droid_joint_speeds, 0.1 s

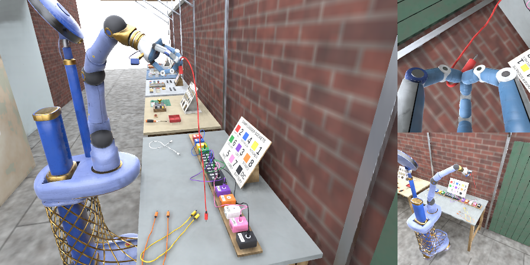R joints 76 8 20 56 28 63 -154, 437 -396 1525, 79 -38 -48, 13 87 -47, 0, tips 0 -10 133, 6 1 130, -5 7 135. Torso joints 577. Base. Camera 344 -1199 1618, 17 91 -38, 98 -19 -2

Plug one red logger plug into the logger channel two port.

[-0.07, -0.18, -0.01, -0.18, -0.10, 0.33, 0.27, 0.97, 0.000, 0.000, 0.000, 0.000, 0.000, 0.000, 0.000, 0.000, 0.000, 0.000, 0.000, 0.000, 0.00]
